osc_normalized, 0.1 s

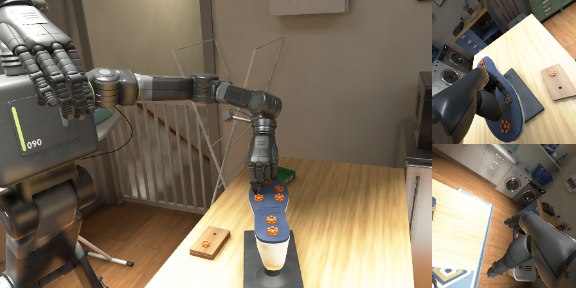R 440 -153 1359, 0 0 -100, 100 0 0, 96, tips 15 -12 123, 21 106 124, 4 106 125, -13 107 122, -28 104 102. L 458 326 1015, 0 -1 -100, -45 89 -1, 6, tips 11 -32 123, 18 -60 124, 7 -45 63, -10 -43 56, -22 -42 51. Base. Camera 949 -421 1480, -60 72 -35, 78 62 -6

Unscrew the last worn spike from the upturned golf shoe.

[0.002, 0.001, -0.001, 0.000, 0.000, 0.000, -1.00, 0.000, 0.000, 0.000, 0.000, 0.000, 0.000, 0.000, 0.000, 0.000, 0.000, 0.000, 0.000, 0.000, 0.000, 0.000, 0.000, 0.000, 0.000, 0.000, 0.000, 0.000, 1.00, 0.000, 0.000, 0.000, 0.000, 0.000, 0.000, 0.000, 0.000, 0.000, 0.000, 0.000, 0.000, 0.000, 0.000, 0.000, 0.000, 0.000, 0.000]
